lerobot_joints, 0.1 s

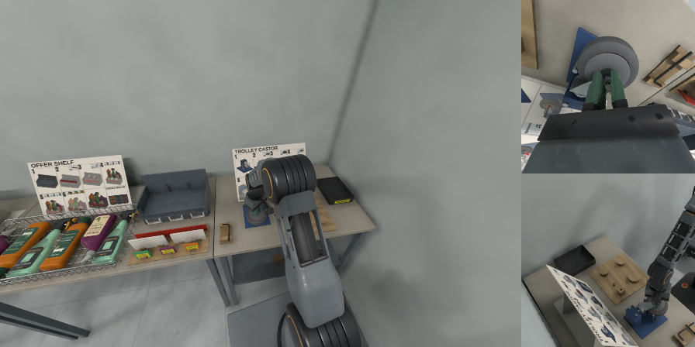R joints -1 37 100 0 43 149, 535 5 926, 0 0 -100, -52 86 0, 12. Torso joints 543. Base. Camera 22 141 1582, 74 -23 -63, -30 -96 0
{"j1.pos": -0.5, "j2.pos": 37.2, "j3.pos": 99.6, "j4.pos": 0.1, "j5.pos": 43.2, "j6.pos": 149.5, "grip.pos": 13, "t1.pos": 543.2, "forward.pos": 0.0, "left.pos": 0.0, "turn_left.pos": 0.0}

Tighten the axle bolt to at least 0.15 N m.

{"j1.pos": -0.6, "j2.pos": 37.2, "j3.pos": 99.6, "j4.pos": 0.1, "j5.pos": 43.2, "j6.pos": 149.5, "grip.pos": 29, "t1.pos": 543.1, "forward.pos": 0.1, "left.pos": 0.0, "turn_left.pos": 0.0}
